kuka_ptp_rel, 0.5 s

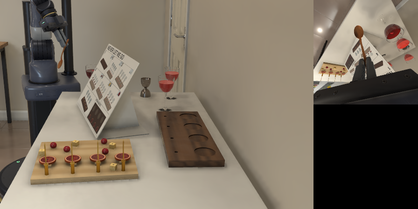R joints 5 -1 101 27 58 -55, 439 55 1080, 40 35 -85, -65 76 1, 7. Torso joints 442. Base. Camera 2107 -201 1348, -88 37 -31, 38 93 3

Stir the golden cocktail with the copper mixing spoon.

PTP_REL {A1 2.41, A2 -3.64, A3 0.76, A4 4.76, A5 3.06, A6 -5.92}
GRIP(0.5)
